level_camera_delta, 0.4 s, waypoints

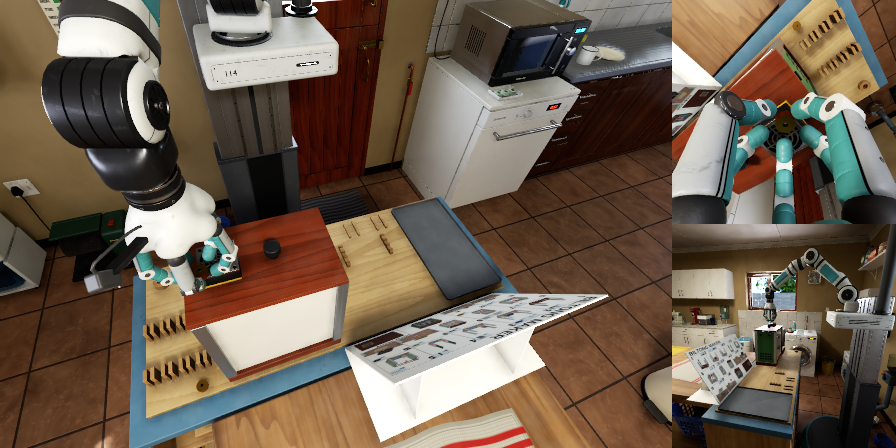R -183 401 253, 0 100 0, -29 0 96, 34, tips 0 -26 147, 24 -7 147, 15 20 146, -14 20 146, -23 -8 147. Base. Camera 757, 3 76 65, 100 -4 0

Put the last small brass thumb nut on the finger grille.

R499465501500500500502t500499500i501500500m501501500r499501500l499499500 B500500500
